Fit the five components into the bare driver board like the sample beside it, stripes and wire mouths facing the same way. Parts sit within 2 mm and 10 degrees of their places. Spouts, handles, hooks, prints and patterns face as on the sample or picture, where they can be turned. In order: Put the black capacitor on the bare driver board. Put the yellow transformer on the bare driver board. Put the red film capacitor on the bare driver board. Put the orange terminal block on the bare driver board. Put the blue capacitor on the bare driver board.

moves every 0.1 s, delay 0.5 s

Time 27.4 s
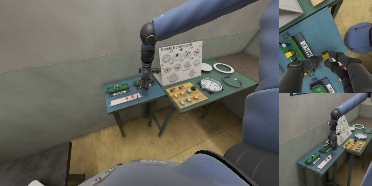C548 R509622378500600501498501400007t500482676i515518679m485506676e603488357

R478499503501457500500
R478499503501457500500e477493502
R478499503501457500500e475491501
R477498503501457500500e475492500
R478498503501456499500e476493500
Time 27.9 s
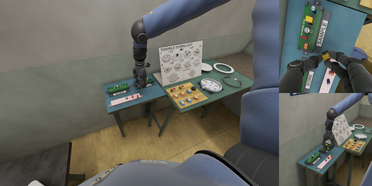C548 R499621380500600501569501427007t500482676i515518679m485506676e590483358

R479499503501456499500e475493500
R478499503501457499500e475493500
R477499503501457500500e475493499
R478499503501457500500
R478498503501457499500i500490496m500498500e483504504
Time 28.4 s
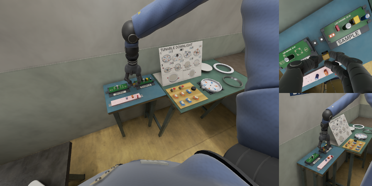C548 R487621383500600502600500497007t500482676i515518679m485506676e577478359

R478499503501457499500e485508506
R479501503501458499500e481504503
R480502503501460499500e477498500
R484505501501469499500
R489507501501479500500
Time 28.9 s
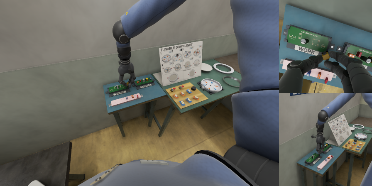C548 R476622385500600503572498569007t500482676i515518679m485506676e564475358

R495507500501490500500
R498504499
R499502499500500500500
hold
hold
